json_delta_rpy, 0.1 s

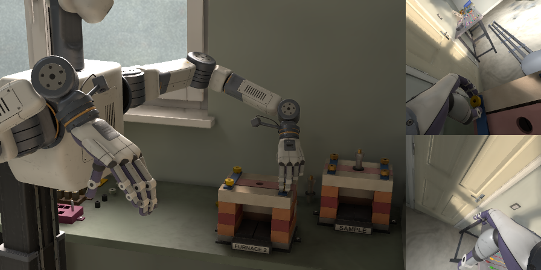R 420 -381 491, 0 0 -100, 100 0 0, 96, tips 15 -12 123, 21 106 124, 4 106 125, -13 107 122, -28 104 102. L 459 468 209, -1 0 -100, -37 93 0, 29, tips 15 -24 124, 24 -69 125, 6 -69 125, -10 -39 64, -21 -39 58. Base. Camera 929 -1181 896, -39 87 -30, 91 41 0

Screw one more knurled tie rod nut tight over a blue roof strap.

{"left": {"position": {"x": 0.0, "y": 0.5, "z": 0.2}, "rotation": {"roll": 0.3, "pitch": -0.1, "yaw": 8.3}}}
